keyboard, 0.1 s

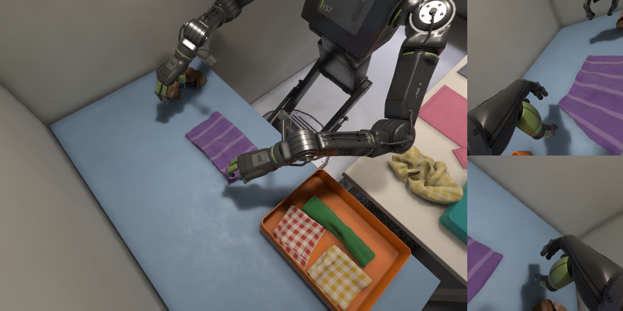R -175 703 598, -11 99 -10, -75 -15 -65, 40, tips 15 19 124, 24 74 125, 6 74 126, -10 41 66, -22 39 59. L 75 714 324, -9 99 6, 99 8 15, 65, tips 15 -7 124, 24 -87 125, 6 -87 125, -10 -40 66, -22 -39 59. Base. Camera 830, 5 88 46, 100 -5 0

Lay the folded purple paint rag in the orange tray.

L> a3 f2 w9 e3
